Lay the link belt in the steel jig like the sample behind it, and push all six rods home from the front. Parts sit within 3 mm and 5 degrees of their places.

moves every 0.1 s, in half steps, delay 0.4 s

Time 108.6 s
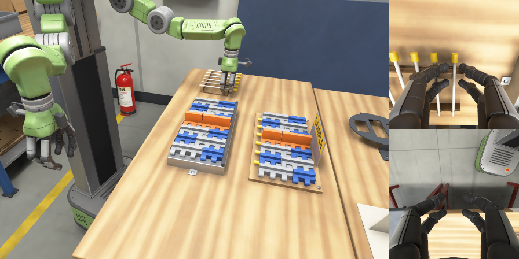C535 R417620377500600500524500597032t519476647i518524647m482523647r482476646e398577449 L541642523500600500475500403015t519515647i518484647m482484647r482516647e467577547

Lt500500499i500501500m500505500r500494500
Lt500496497i500506497m500504498r500496498
Lt500492496i500510495m500508496r500492496
Lt500492497
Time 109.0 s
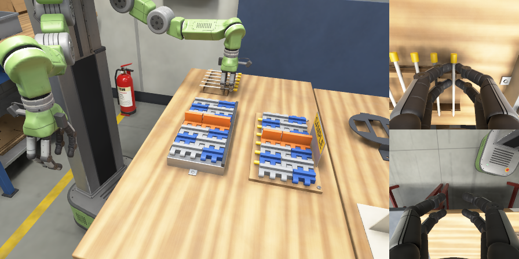C535 R417620376500600500524500597032t519476647i518524647m482523647r482476646e398577449 L541642523500600500475500403003t519508648i518489648m482489647r482510647e467577547

hold
hold
L499474502
L496446498500496500500
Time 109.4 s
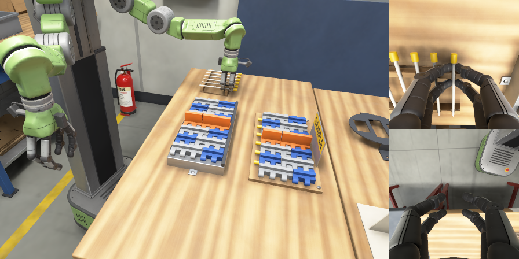C535 R417620377500600500524500597032t519476647i518524647m482523647r482476646e398577449 L541642523500600500475500403001t519507647i518490647m482491647r482508647e467577547

L487430489500488500500
L474426476500476500500
L457442456500458500500
L445460439502444501500
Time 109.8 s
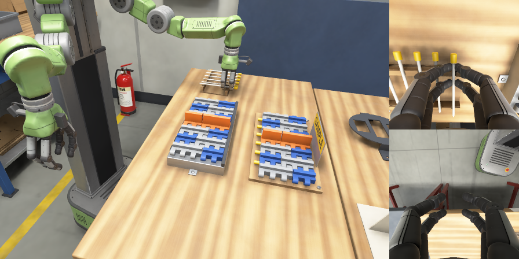C535 R417620376500600500524500597032t519476647i518524647m482523647r482476646e398577449 L541638523500600500475500403001t519507647i518490647m482491647r482508647e467577547

L439480434501436503500
L439494434499434502500
L437500433499436502500
L437498433500436500500
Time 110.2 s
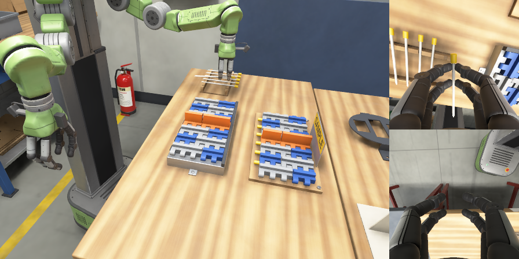C535 R417620377500600500524500597032t519476647i518524647m482523647r482476646e398577449 L534625515501600500500500400001t519507647i518490647m482491647r482508647e464573546

L438500436500434500500
L439500434497434501500
L437500433497436501500
L437498433499436502500
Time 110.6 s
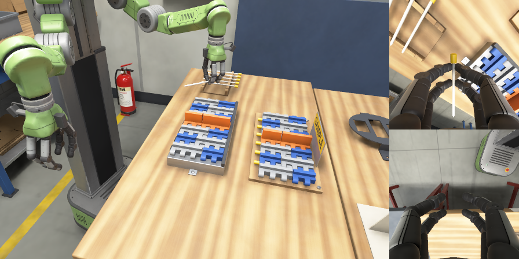C535 R417620376500600500524500597032t519476647i518524647m482523647r482476646e398577449 L520623500500600501547500412001t519507647i518490647m482491647r482508647e458575543

L439498434499434502500
L439500434498434499500
L439500434498434499500
L438498436499434502500
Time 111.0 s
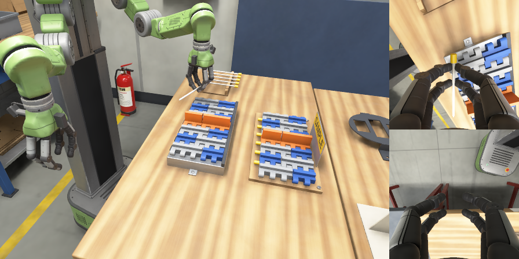C535 R417620376500600500524500597032t519476647i518524647m482523647r482476646e398577449 L507623485500600501584500445001t519507647i518490647m482491647r482508647e455579540

L438498436499436502500
L439498434497436501500
L439498434497434501500
L438498436499434502500
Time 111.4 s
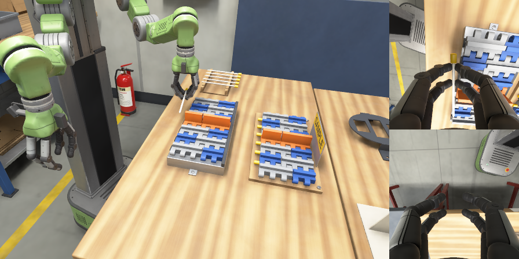C535 R417620376500600500524500597032t519476647i518524647m482523647r482476646e398577449 L493623470501600501600499492001t519507647i518490647m482491647r482508647e454582533

L438498436500434500500t500494498
L439498434498434499500
L439498434497436501500
L440502437497436501500
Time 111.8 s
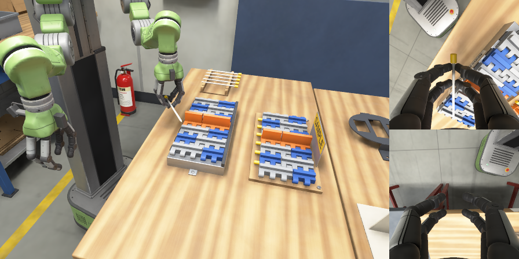C535 R417620376500600500524500597032t519476647i518524647m482523647r482476646e398577449 L480623454500600501591500541001t519507647i518490647m482491647r482508647e453584524

L441514439498438499500
L447528445498442499500
L461542458497456501500
L477550475497472501500
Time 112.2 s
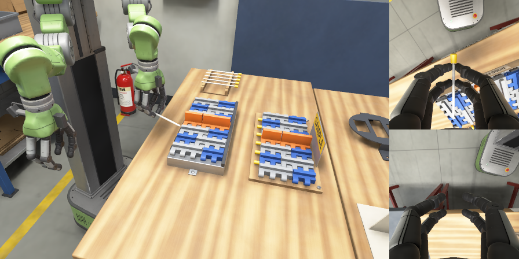C535 R417620376500600500524500597032t519476647i518524647m482523647r482476646e398577449 L466623439500600501561499579001t519507647i518490647m482491647r482508647e450584512

L489550490497486501500
L497542501
L500524504
hold
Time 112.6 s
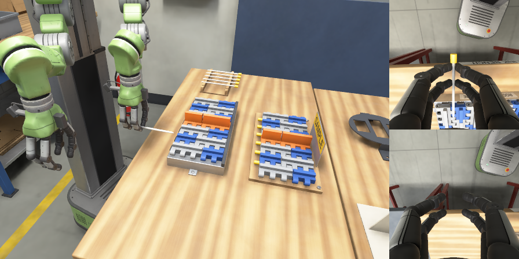C535 R417620376500600500524500597032t519476647i518524647m482523647r482476646e398577449 L455631428500600501527499596001t519507647i518490647m482491647r482508647e446582503

hold
hold
L503500504497502501500
L507502504497504501500
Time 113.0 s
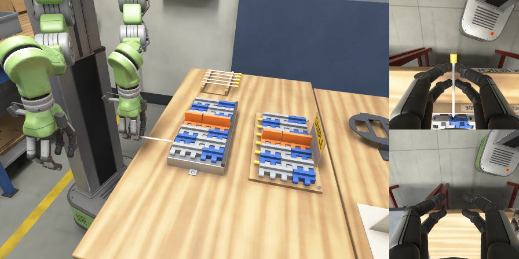C535 R417620376500600500524500597032t519476647i518524647m482523647r482476646e398577449 L455638427500600501523499597001t519507647i518490647m482491647r482508647e446584503

L513502502
L519500498
L521498497
L519498498
L512498499
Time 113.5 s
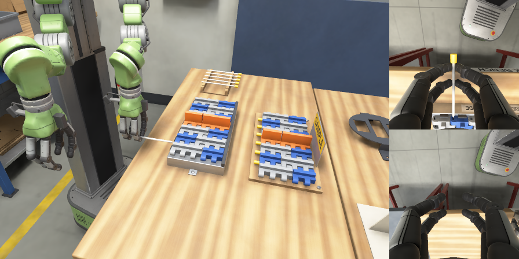C535 R417620376500600500524500597032t519476647i518524647m482523647r482476646e398577449 L455639427499600499525501597001t519507647i518490647m482491647r482508647e446584503

hold
hold
hold
L516498499
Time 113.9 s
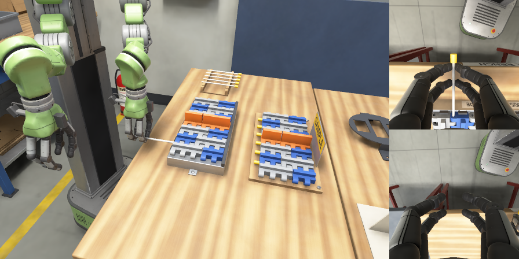C535 R417620376500600500524500597032t519476647i518524647m482523647r482476646e398577449 L460639426499600499525501597001t519507647i518490647m482491647r482508647e448583502

L532498494
L542498492
L545498491
L545498491
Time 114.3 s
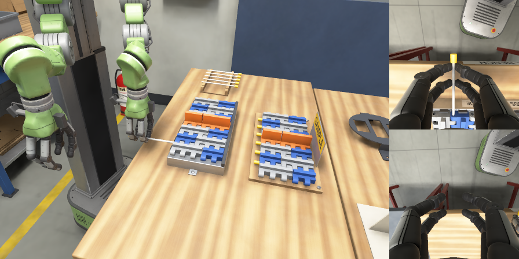C535 R417620376500600500524500597032t519476647i518524647m482523647r482476646e398577449 L461639426499600499525501597001t519507647i518490647m482491647r482508647e448583502

L544498493501500498500
L541496494
L534498495500500500500
L519498498
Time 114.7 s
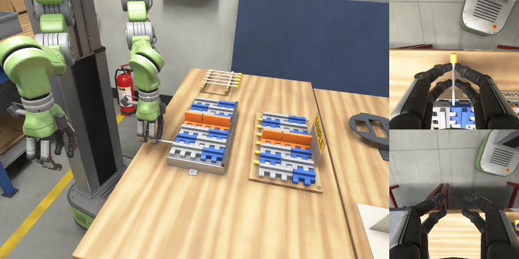C535 R417620376500600500524500597032t519476647i518524647m482523647r482476646e398577449 L470639423499600500525501597001t519507647i518490647m482491646r482508647e452580499

hold
hold
hold
Lt500497498i500505498m500504498r500496498
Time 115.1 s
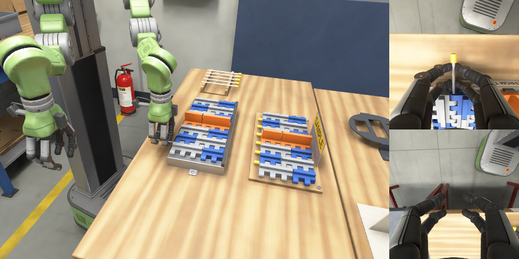C535 R417620376500600500524500597032t519476647i518524647m482523647r482476646e398577449 L478639421499600500525500597001t519507647i518490647m482491646r482508647e457576496

L499496502t500499500i500501500m500501500r500499500
Lt500501500i500499500m500499500r500501500
Lt500502500i500498500m500498500r500502500
Lt500502500i500498500m500498500r500502500
L500494504t500503500i500497500m500497500r500503500
L500470504t500509500i500493500m500492500r500508500
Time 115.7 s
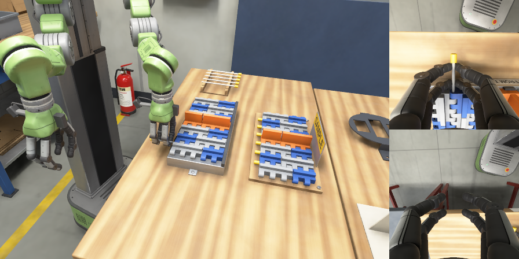C535 R417620376500600500524500597032t519476647i518524647m482523647r482476646e398577449 L479639421500600500525500597002t519508647i518490647m482490647r482508647e457575495

L503446508500504500500t500508499i500495499m500494499
L513432527500520500500t500505499m500497500r500505500
L526430551500538500500
L537450570500554500500
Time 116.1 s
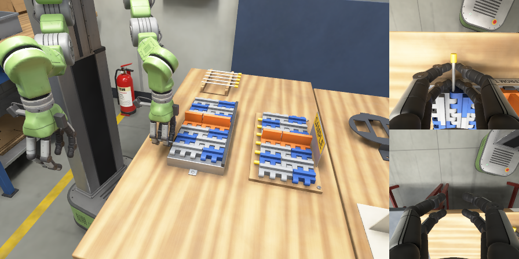C535 R417620376500600500524500597032t519476647i518524647m482523647r482476646e398577449 L479638421500600500525500597007t519510647i518487647m482488647r482511647e457575495

L545472580502564501500
L549490585503568499500
L549498585503568499500
L547500586503568499500
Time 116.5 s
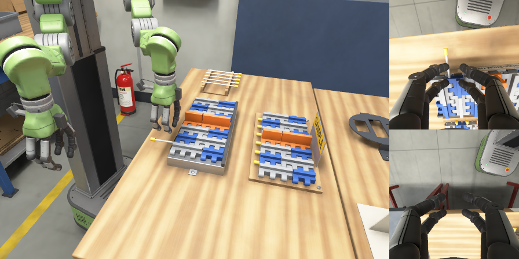C535 R417620376500600500524500597032t519476647i518524647m482523647r482476646e398577449 L482625426500600499539501592019t519518646i518482647m482482647r482517647e458577499

L547500586502568501500
L547500586502568501500
L549500585503568499500
L547500584501568498500
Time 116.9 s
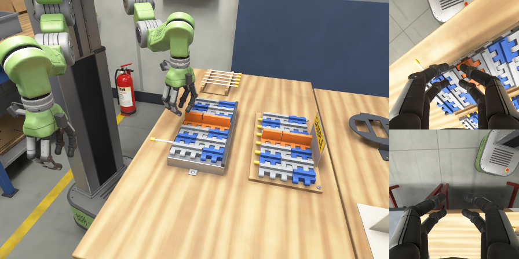C535 R417620376500600500524500597032t519476647i518524647m482523647r482476646e398577449 L492621444500600499578501562019t519518646i518482647m482483647r482518647e460581511

L547502584500568500500
L547502584502568501500
L546500583503568499500
L546498583501566498500
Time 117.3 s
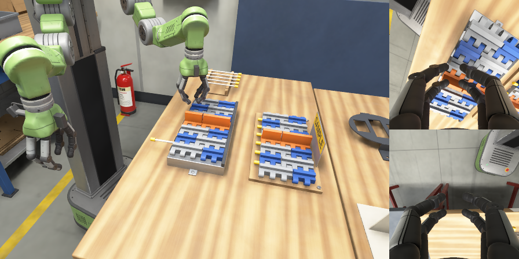C535 R417620376500600500524500597032t519476647i518524647m482523647r482476646e398577449 L503621462500600500599500515019t519518646i518482647m482483647r482518647e461582523

L547498584501566498500
L547500584500568500500
L546500583500568500500
L546500583501568498500
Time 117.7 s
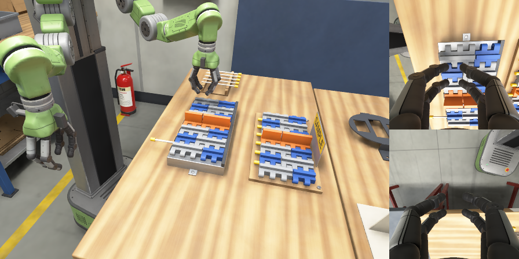C535 R417620376500600500524500597032t519476647i518524647m482523647r482476646e398577449 L513621480499600500593501464019t519518646i518482647m482483647r482518647e462580533

L546500583501568498500
L546498583501568498500
L547500581501568498500
L547508581501566498500
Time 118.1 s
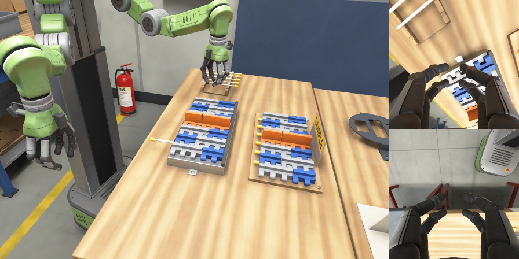C535 R417620376500600500524500597032t519476647i518524647m482523647r482476646e398577449 L524621498499600499564500423019t519518646i518482647m482483647r482518647e462578540

L544518578501562498500
L533536563500552500500
L523548543500536500500
L513550524501520498500
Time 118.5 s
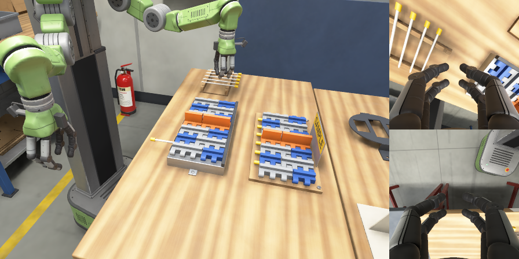C535 R417620376500600500524500597032t519476647i518524647m482523647r482476646e398577449 L534621516500600500517500401019t519518646i518482647m482483647r482518647e465574545

L504542509
L498524504
L497506501501500498500
hold
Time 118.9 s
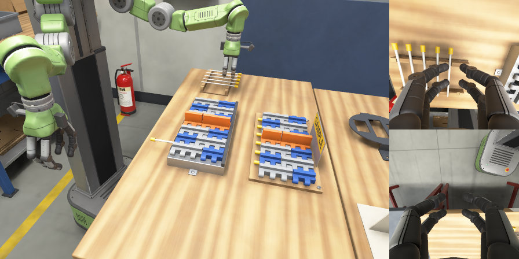C535 R417620377500600500524500597032t519476647i518524647m482523647r482476646e398577449 L542629530499600499479499402019t519518646i518482647m482483647r482518647e468574548

hold
L498514504
L496528507
L497530505
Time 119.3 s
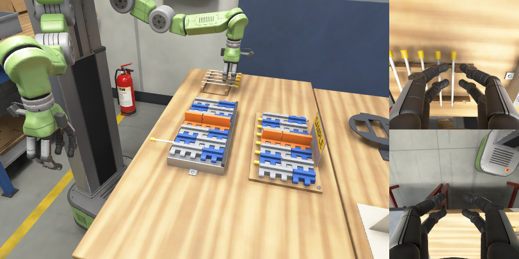C535 R417620376500600500524500597032t519476647i518524647m482523647r482476646e398577449 L543635531500600500475500403019t519518646i518482647m482483647r482518647e468577549

L498526504
L499516502
hold
hold
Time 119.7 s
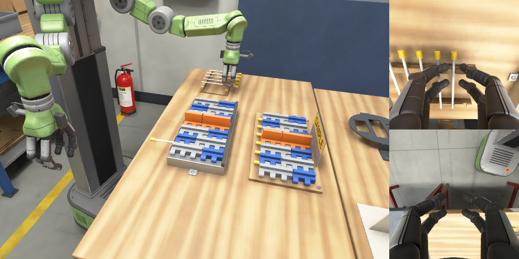C535 R417620377500600500524500597032t519476647i518524647m482523647r482476646e398577449 L543638532500600500475500403019t519518646i518482647m482483647r482518647e468578549

hold
hold
Lt500498500i500503500m500503500r500496500
Lt500495500i500505500m500505500r500494500
Lm500505500r500494500
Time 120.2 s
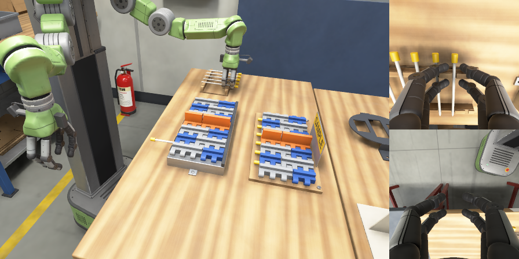C535 R417620377500600500524500597032t519476647i518524647m482523647r482476646e398577449 L543642532500600500475500403019t519518646i518482647m482483647r482518647e468579549

Lt500495500i500505500m500505500r500494499
Lt500495500i500505500m500505500r500494500
Lt500495500i500505500m500505500r500494500
Lt500495500i500505500m500506500r500495500
L499500502t500499500i500502499m500503499r500497499
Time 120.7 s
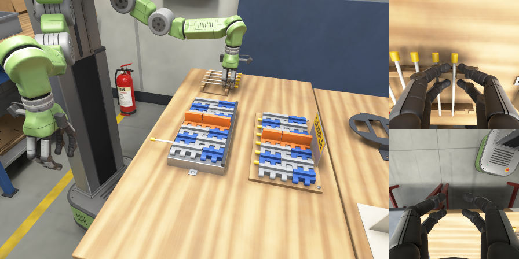C535 R417620377500600500524500597032t519476647i518524647m482523647r482476646e398577449 L543642532500600500475500403012t519514646i518486647m482487647r482513647e468579549

Lt500496498i500507497m500508496r500492496
Li500508496m500509495r500491495
hold
Lt500496498
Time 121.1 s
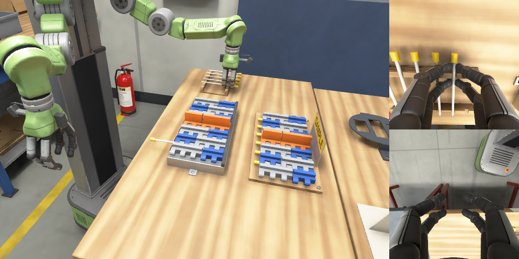C535 R417620377500600500524500597032t519476647i518524647m482523647r482476646e398577449 L543642532500600500475500403003t519509647i518490647m482490648r482509648e468579549

Lm500508497
hold
hold
hold
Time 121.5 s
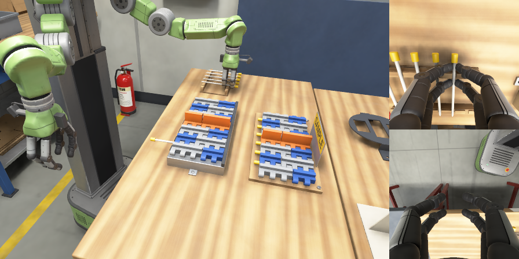C535 R417620377500600500524500597032t519476647i518524647m482523647r482476646e398577449 L543642532500600500475500403002t519509647i518491646m482491647r482508647e468579549

hold
L497500501
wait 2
L497474501
L496446498500498500500
L488428487500488500500
L475426474499476502500
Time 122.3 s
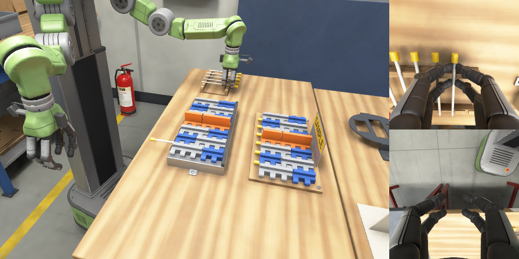C535 R417620377500600500524500597032t519476647i518524647m482523647r482476646e398577449 L543642532500600500475500403002t519509646i518491646m482491647r482508647e467580549

L457440456499458502500
L444462443500442500500
L438480436500436500500
L439494434499436502500
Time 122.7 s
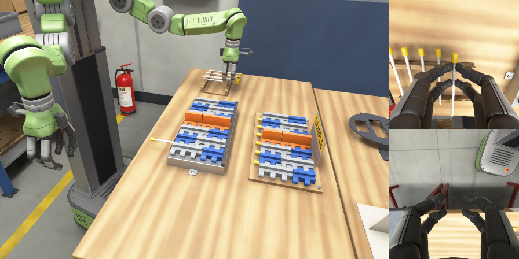C535 R417620377500600500524500597032t519476647i518524647m482523647r482476646e398577449 L542633531500600500479500402002t519509646i518491646m482491647r482508647e467576549

L438500436499436502500
L438500436499434502500
L440500437499434502500
L440500437499436502500
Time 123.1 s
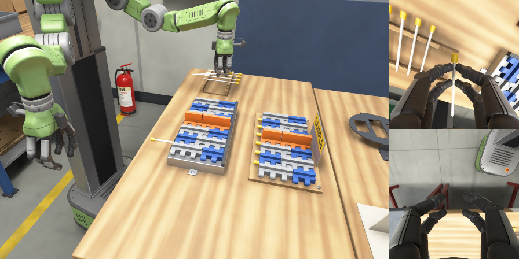C535 R417620377500600500524500597032t519476647i518524647m482523647r482476646e398577449 L531623519501600500518500402002t519509646i518491646m482491647r482508647e460576547

L438500436499436502500
L438498436500434500500
Re500502500 L438498436500434500500e489504486
L438500436497434501500e494504481
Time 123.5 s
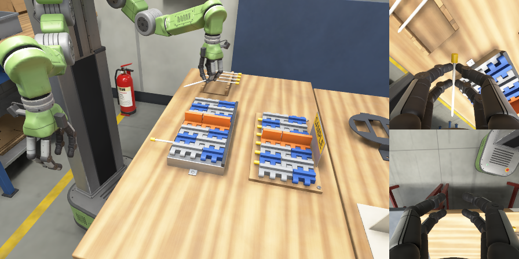C535 R417620376500600500524500597032t519476647i518524647m482523647r482476646e398577449 L517623504500600500563500422002t519509646i518491646m482491647r482508647e455580545

L439500438497434501500e495504479
L439498438499436502500e496502476
L440498437499436502500e498498472
L440500437499434502500e496500471
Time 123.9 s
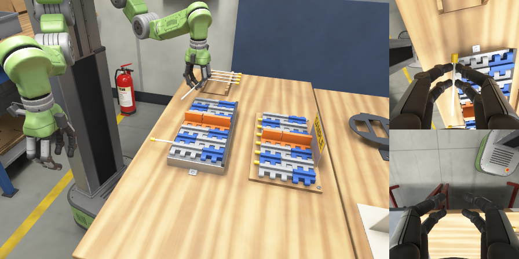C535 R417620376500600500524500597032t519476647i518524647m482523647r482476646e398577449 L504623489501600501592500462002t519509646i518491646m482491647r482508647e452582542

Re501500498 L438498436497434501500e496502467
L438498436498434499500t500495498i500506498r500492498
L440498437498434499500
L439498438497434501500
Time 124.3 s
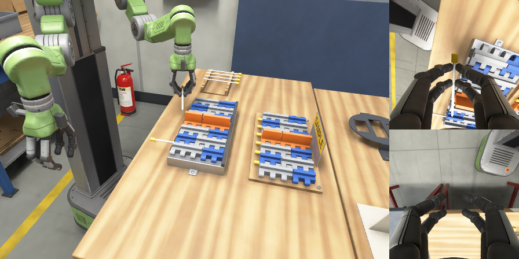C535 R417620376500600500524500597032t519476647i518524647m482523647r482476646e398578448 L490623475500600501599500510002t519509646i518491646m482491647r482508647e451583537

L439500438497436501500
L442502437499436502500
L443514440499438502500
L445528445497442501500
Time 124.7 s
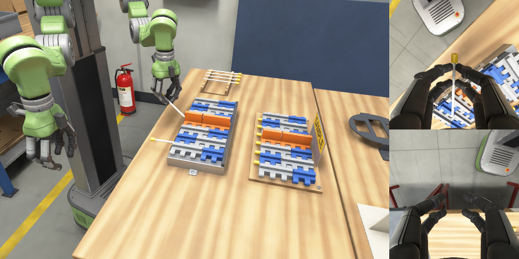C535 R417620376500600500524500597032t519476647i518524647m482523647r482476646e398578448 L477623460501600501582499557002t519508646i518491646m482491647r482508647e450584528

L460542460497456501500e487508478
L476550477497472501500
L488550492497486501500
L497542501
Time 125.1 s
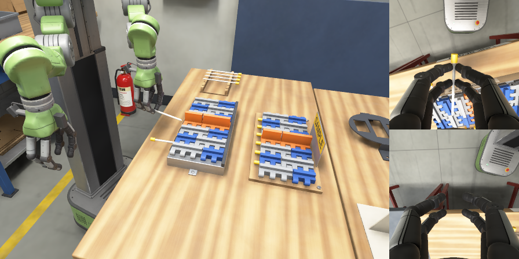C535 R417620376500600500524500597032t519476647i518524647m482523647r482476646e398578448 L464625446500600501546499589002t519508646i518491647m482491647r482508647e448585517

L501522503
L501508503498500499500
L501500503
hold
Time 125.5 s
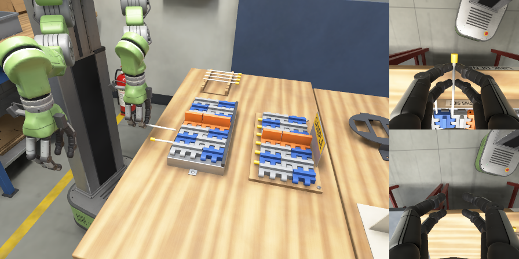C535 R417620376500600500524500597032t519476647i518524647m482523647r482476646e398577449 L457635439500600501524499597002t519508646i518491647m482491647r482508647e446588513

hold
Li500507497r500492496
hold
L502498505
